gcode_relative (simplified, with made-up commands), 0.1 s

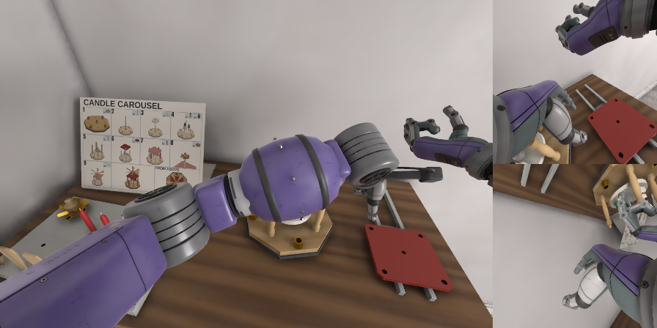R 681 -310 1110, 91 -6 40, 30 76 -58, 32, tips 15 14 125, 15 79 126, 6 43 74, -10 40 66. L 551 -204 959, -4 -28 -96, -97 24 -3, 32, tips 15 -14 125, 16 -79 126, 6 -44 74, -10 -40 66. Base. Head 9 36. Camera 177 13 1314, 80 12 -59, 15 -99 0

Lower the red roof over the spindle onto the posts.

T1 G91 G1 X2.6 Y-18.3 Z-7.0 A7.0 B2.5 C-3.8 S32.4
T2 G91 G1 X-2.7 Y-6.4 Z-22.6 A-0.4 B0.6 C3.1 S32.1
